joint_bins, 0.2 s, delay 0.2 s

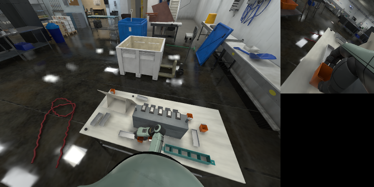R joints 7 -1 92 43 -94 -93, 432 103 72, 0 11 -99, 4 99 11, 50, tips 20 20 149, 31 89 150, 8 89 150, -13 49 71. Torso joints 772. Base. Head 15 45. Camera 109 21 995, 68 18 -71, 26 -97 0

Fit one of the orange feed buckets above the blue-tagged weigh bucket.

131 125 158 131 114 152 77 128 128 128 128 128 128 128 128 128 128 128 128 128 128 128 128 128 128
